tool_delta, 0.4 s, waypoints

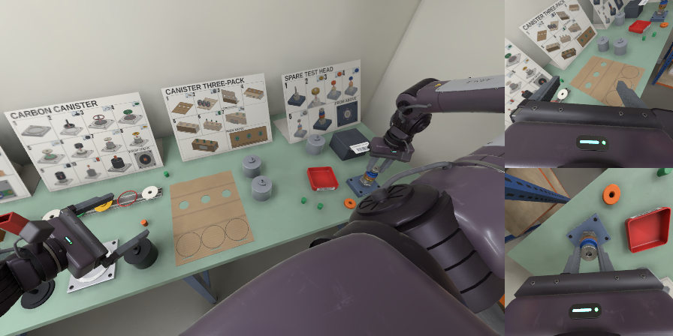R 435 540 459, -1 100 0, -98 0 18, 31. L -287 415 209, 42 45 79, 74 34 -58, 110. Base. Camera 653, 0 76 65, 100 0 0

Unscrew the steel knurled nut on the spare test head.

R500500500501500417469 L500500500500500500500 B500500500
